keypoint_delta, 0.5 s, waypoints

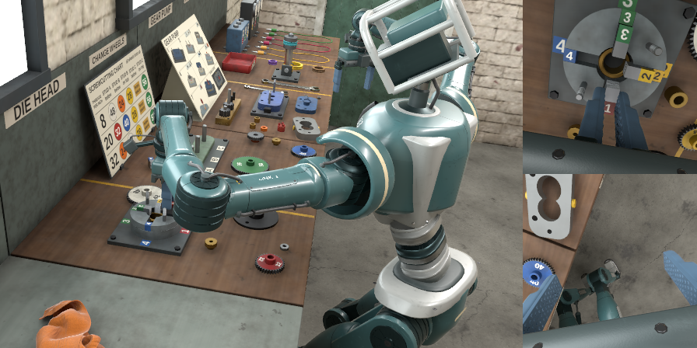R 339 580 1739, 0 100 0, 88 0 47, 110. L -146 677 1120, -1 100 0, 15 0 99, 12. Base. Camera 760, 4 47 88, 100 -9 0

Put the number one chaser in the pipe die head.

R500500500 L499505499499501488502501512 B500500500
